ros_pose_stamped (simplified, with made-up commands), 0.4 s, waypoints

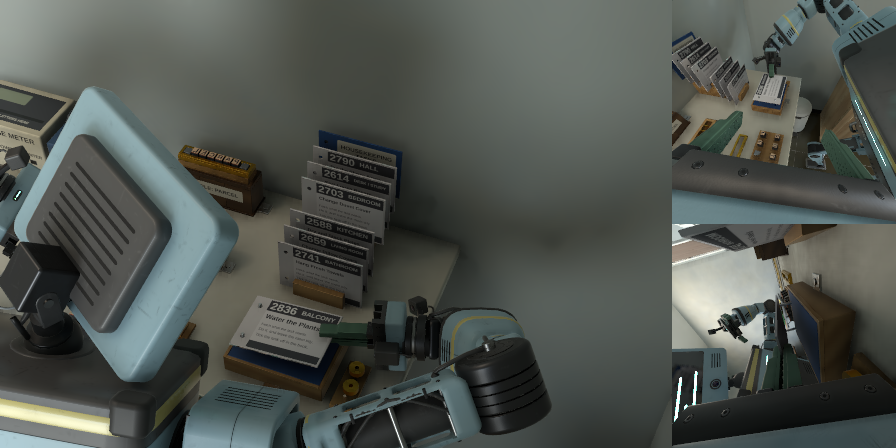R 415 -287 74, -7 99 -9, -2 -9 -100, 2. L 365 61 255, -2 -84 -54, -98 11 -14, 110. Base. Camera -530 -492 1295, 69 14 -71, 20 -98 0
right_pose: {position: {x: 0.4152, y: -0.2870, z: 0.0735}, orientation: {x: -0.739, y: -0.017, z: 0.033, w: 0.673}}
right_gripper: {position: 0.0018}
left_pose: {position: {x: 0.3651, y: 0.0612, z: 0.2551}, orientation: {x: 0.560, y: -0.678, z: 0.362, w: 0.310}}
left_gripper: {position: 0.1100}
base: {forward: 0.0000, left: 0.0000, turn_left: 0.000}

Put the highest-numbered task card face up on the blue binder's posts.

right_pose: {position: {x: 0.4158, y: -0.2864, z: 0.0554}, orientation: {x: -0.745, y: -0.017, z: 0.033, w: 0.666}}
right_gripper: {position: 0.0003}
